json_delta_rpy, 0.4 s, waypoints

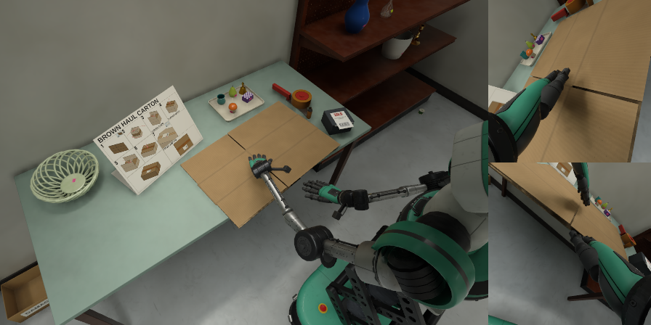R 364 0 12, 10 0 -100, 100 0 10, 28, tips 56 104 74, 26 140 101, 5 153 102, -18 145 97, -39 122 86. L 628 96 29, -1 1 -100, -75 66 1, 30, tips 55 -104 74, 27 -143 97, 5 -154 102, -17 -145 97, -40 -123 85. Base. Camera 135 642 1104, 45 -40 -80, -66 -75 1

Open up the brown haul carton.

{"right": {"position": {"x": 6.2, "y": 2.7, "z": -21.4}, "thumb": {"thumb_x": 0.1, "thumb_y": -0.1, "thumb_z": 0.0}, "index": {"index_x": -0.1, "index_y": 2.1, "index_z": -2.9}, "middle": {"middle_x": -0.1, "middle_y": 0.0, "middle_z": -0.1}, "ring": {"ring_x": -0.1, "ring_y": 0.0, "ring_z": 0.0}, "little": {"little_x": -0.2, "little_y": 1.3, "little_z": -1.8}}, "left": {"position": {"x": 11.0, "y": -11.5, "z": -42.8}, "rotation": {"roll": -0.3, "pitch": -0.7, "yaw": -0.6}, "thumb": {"thumb_x": 0.4, "thumb_y": 0.4, "thumb_z": 0.0}, "index": {"index_x": 0.0, "index_y": -0.4, "index_z": -0.7}, "middle": {"middle_x": 0.0, "middle_y": -1.1, "middle_z": -1.1}, "ring": {"ring_x": -0.1, "ring_y": 0.0, "ring_z": 0.0}, "little": {"little_x": 0.0, "little_y": -0.8, "little_z": -0.5}}, "base": {"forward": -0.1, "left": 0.2, "turn_left": 0.0}}
